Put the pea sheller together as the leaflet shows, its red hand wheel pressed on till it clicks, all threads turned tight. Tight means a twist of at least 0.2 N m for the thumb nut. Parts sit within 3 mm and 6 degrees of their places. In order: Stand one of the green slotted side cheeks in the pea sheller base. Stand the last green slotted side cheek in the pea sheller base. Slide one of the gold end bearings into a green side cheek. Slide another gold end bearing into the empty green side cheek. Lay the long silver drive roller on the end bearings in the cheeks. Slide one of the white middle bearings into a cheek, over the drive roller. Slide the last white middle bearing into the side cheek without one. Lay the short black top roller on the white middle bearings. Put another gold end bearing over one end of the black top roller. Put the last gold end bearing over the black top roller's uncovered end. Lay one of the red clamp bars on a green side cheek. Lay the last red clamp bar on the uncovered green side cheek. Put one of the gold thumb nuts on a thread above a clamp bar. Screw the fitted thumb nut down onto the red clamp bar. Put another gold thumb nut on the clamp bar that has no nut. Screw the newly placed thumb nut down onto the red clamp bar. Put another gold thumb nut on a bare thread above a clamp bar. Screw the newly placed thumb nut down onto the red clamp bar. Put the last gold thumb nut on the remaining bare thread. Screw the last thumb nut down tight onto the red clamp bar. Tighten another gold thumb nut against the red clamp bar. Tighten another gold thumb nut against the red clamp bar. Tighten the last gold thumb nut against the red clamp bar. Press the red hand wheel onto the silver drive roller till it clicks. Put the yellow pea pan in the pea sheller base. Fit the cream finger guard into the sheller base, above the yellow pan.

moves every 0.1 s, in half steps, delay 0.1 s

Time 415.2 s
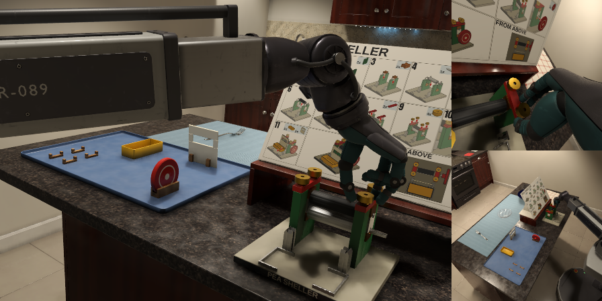C518 R560562399500600501600500507025t515526622i524566623m506567623r491531578l482532570e509515385

Ri499497500m500498500
Rt501514495i499493499m500494498r500499497l501500498
Rt503525490i498487497m499489495r501499496l501499496
Rt504529487i498485496m499487494l502499496
Rr500499496l502499496
R502500500500508500500t504530487i497484495m499486494r500499496l501500496
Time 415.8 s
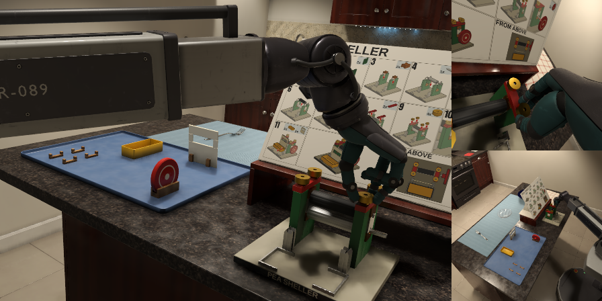C518 R560563399500600501600500507017t515530622i524561623m506562622r492530575l483531566e509515385

R502500500500522502500r500499496l501499496
R502500500500540502500r500499496l501499496
R502500500498556502500r500499496l501500496
R500500500498564500500t504526489i497487496m501487495r500499496l500500497
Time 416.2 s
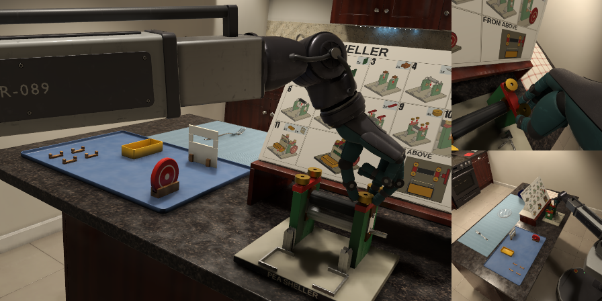C518 R560562399499600502599501486016t514530622i524560622m505562622r492529570l484530561e509515388

R500500500498568500500t504521492i498491498m501489496r500499496
R500500498500568502500t506521492m500488495r500500496l500500498
R500502498500568502500t507523491i498490497m499486494
R500502498498554502500t508523491m499485493r500500497
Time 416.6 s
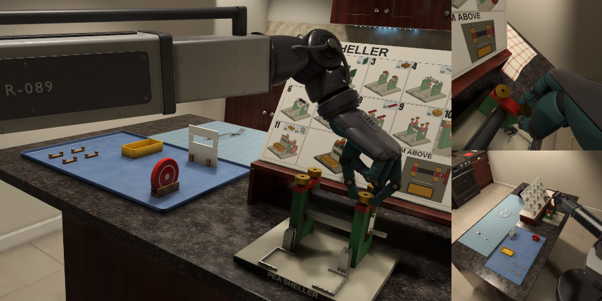C518 R560562399500600502581501442016t511531621i525559622m506564623r492528566l483530557e512515399

R500500500498528502500t509523491i497490497m499486494r500500497
Rt511522492
hold
R500500498500500500500t512523491i497489497r500501498
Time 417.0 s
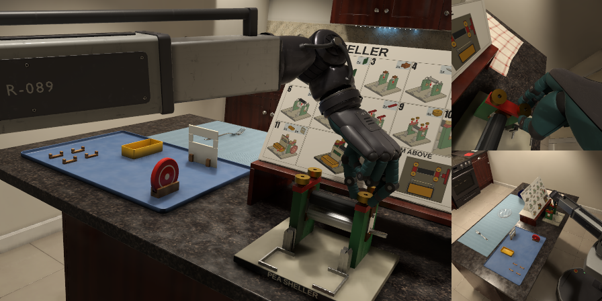C518 R560562399500600501569501428015t510531621i525559622m506563623r492528565l483531556e516515405

Rt506512496i498494498m500492497r500500499
Rt499500500i500499500m501500500r500500501
Rt499499500i500501500m500501500r500500501
hold
Rt500500499i499501500m500501499r500500499
Rt500499500i499501500m500501500
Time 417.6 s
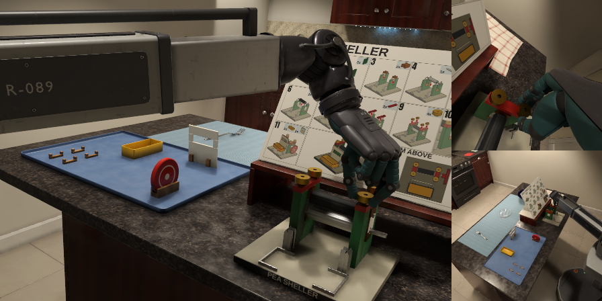C518 R560562399500600501569501428019t510529621i525561623m506565623r492528566l484531556e516515405

Rt501496500i500506500m500505500r499500500
Rt503493500i500515500m500507500r499500503l500500506
Rt504493500i500514499m500507500r499502507l500499507
Rt503496501i499506500r500502508l499501509
Rt502499501i499499500r500501505l499501505
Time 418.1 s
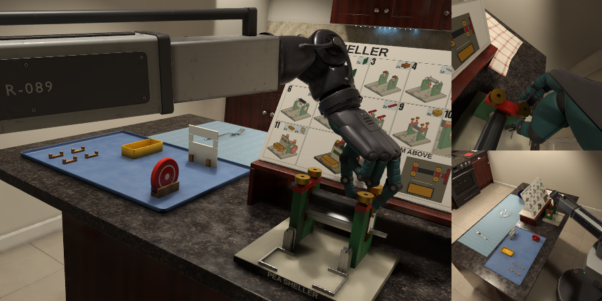C518 R560562399500600501569501428035t512523621i525574623m506572623r492529569l483530560e516515405

Rr500501503l500501503
Rr500501503l500501502
Rt501500500r500501503l500501505
R502500498
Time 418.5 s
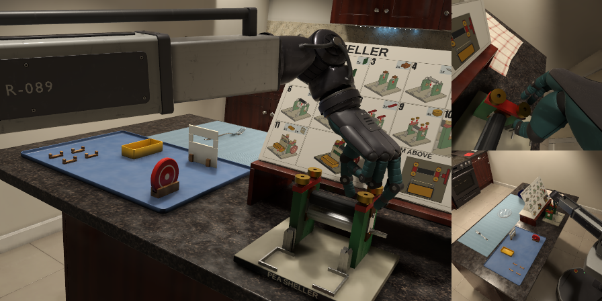C518 R560562399500600501569501428037t514522622i524573623m506573623r492531576l482531566e516515405

Ri499500500
R500500500
Rl500501501
hold
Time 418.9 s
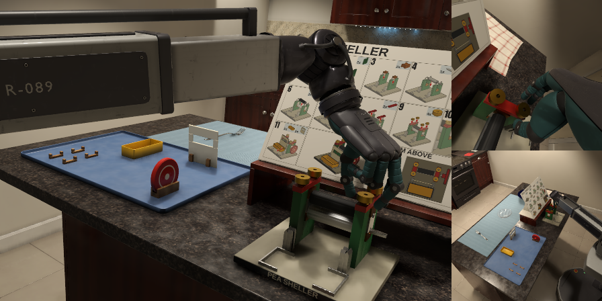C518 R560562399500600501569501428037t515522622i523573623m506573623r492531578l482532570e516515405

Rt500504500i500498500m500496500
Rt500506500i500496500m500494500
hold
Rt500505500i500496500m500494500
Rt500505500i500496500m500494500
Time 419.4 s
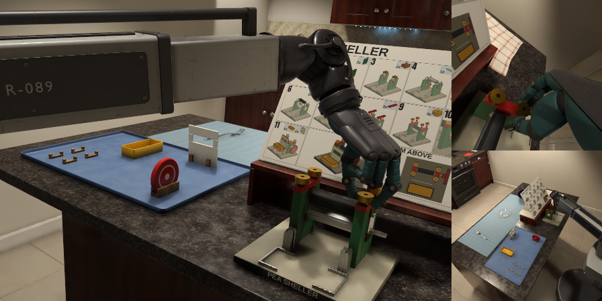C518 R560562399500600501569501428028t515527622i523570623m506568623r492531578l482532570e516515405

Rt500505500i500496500m500494500
Rt500500499i500496500m500494499
Ri500496500m500499499
Ri500496500
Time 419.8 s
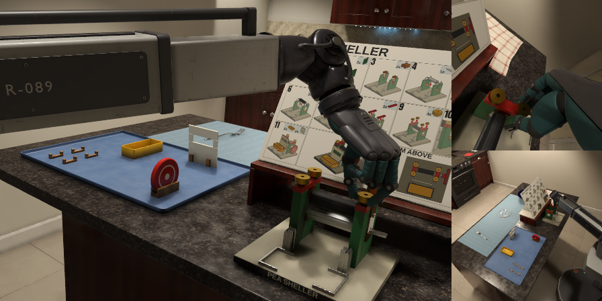C518 R560562399500600501569501428020t515529623i523565623m506563624r492531578l482532570e516515405

hold
Rt502515495i499494498m500492497r500500498l501500499
Rt503528489i498487496m500485494r500499496l501499496
Rt505535483i497482494m499481491
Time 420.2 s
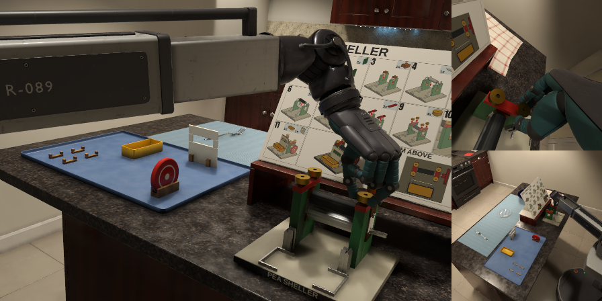C518 R560562398500600501569501428019t515529622i524563623m506562622r492531578l482532570e516515405

Rt505533484m499483492r500499496l501499496
R502500502500508500500r500499496l502500496
R500498502500524500500t505534483i498481494m500483492r500499496
R500498504500536500500m499482491r500499496l501500496
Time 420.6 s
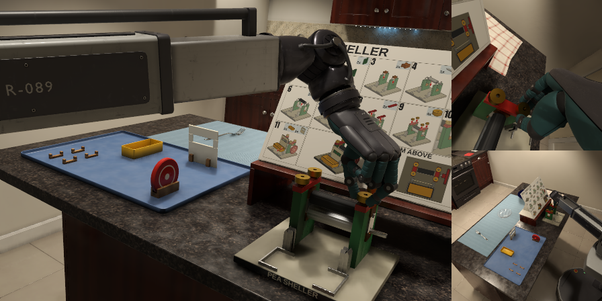C518 R560562398500600501568501427016t515531621i523563623m507561622r492530573l483531565e516515405

R498500506500540502500t507538479i497479493m498479489r500499496l500499496
R499500508500540502500t509542475i496478491m495476486r500499496l500499496
R501500508500538502500t511543473i496477491m495474485r500499496l500500497
R498500504500538502500t513541474i498475490r500499496
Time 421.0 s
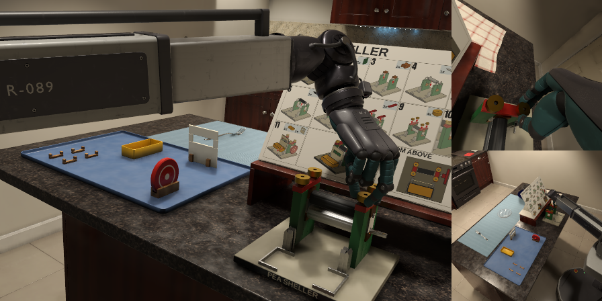C518 R560562399500600501547501411015t510532621i522563623m506562623r492529569l483531559e521515410

R498498504500540502500i501474490r500500496l500500499
R498498506500542502500
R502500506500540500500t514541474i494477491m498473484
R508498505500530500500i491476490m499479487r500501498
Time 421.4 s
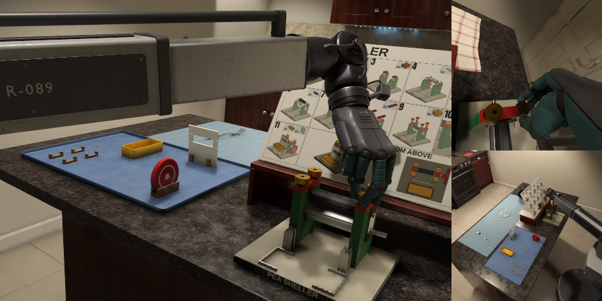C518 R559562399499600501520501402010t510535620i529561622m506558622r492528565l483531557e528515414

R510498505500516500500
Rt517537476i488475490m500481489
hold
Rt519537475i492472488
